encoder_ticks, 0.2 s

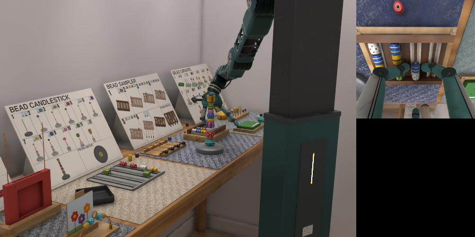R joints 23 43 34 34 -95 67, 532 -133 50, -6 -4 -100, -1 -100 4, 92, tips 0 -24 152, 21 12 152, -100 58 134. Torso joints 769. Base. Camera -1124 1095 560, 83 -52 -23, -53 -85 1
2308,2536,2436,2431,965,2810,92,0,-24,152,21,12,152,-100,58,134,769,0,0,2048

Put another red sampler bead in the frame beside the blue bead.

2303,2501,2563,2440,891,2865,92,0,-24,152,21,12,152,-100,58,133,769,0,0,2048
